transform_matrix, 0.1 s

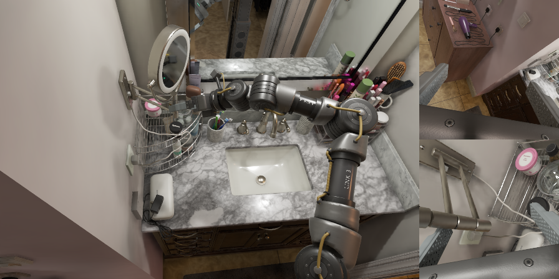R 373 -773 1336, 80 -26 -53, -58 -57 -59, 110. L 363 334 1465, 64 -59 -49, -50 -81 31, 110. Camera 356 -212 1987, -8 -55 -83, -100 7 5
right matrix: 0.149 -0.577 0.803 0.373 -0.778 -0.569 -0.264 -0.773 0.610 -0.586 -0.534 1.336; gripper: 0.110
left matrix: 0.583 -0.500 0.641 0.363 -0.045 -0.807 -0.588 0.334 0.811 0.314 -0.493 1.465; gripper: 0.110

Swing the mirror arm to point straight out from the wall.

right matrix: 0.143 -0.584 0.799 0.359 -0.783 -0.561 -0.269 -0.811 0.605 -0.587 -0.537 1.335
left matrix: 0.583 -0.499 0.641 0.363 -0.047 -0.809 -0.587 0.331 0.811 0.312 -0.495 1.465
